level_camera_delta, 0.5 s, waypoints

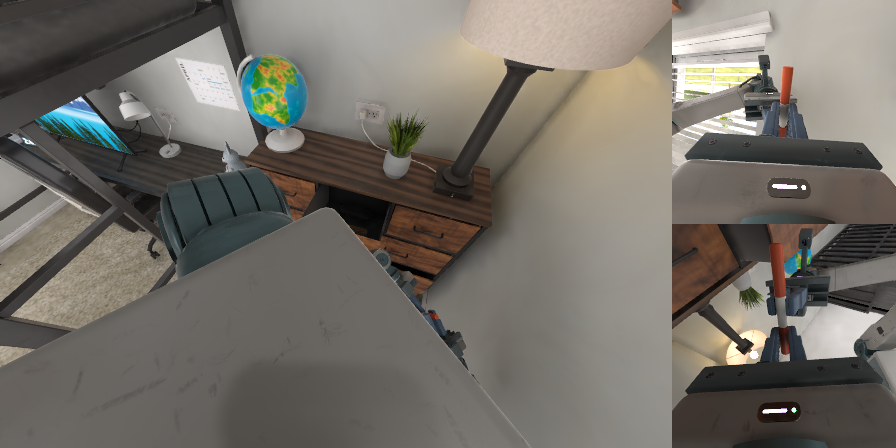R 274 692 153, -40 -42 82, -85 -16 -49, 12. L 256 726 169, 63 45 -64, 70 4 71, 12. Camera 1640, 0 82 57, 100 0 0

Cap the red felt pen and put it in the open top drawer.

R494516506499500500488 L502496500499500499488
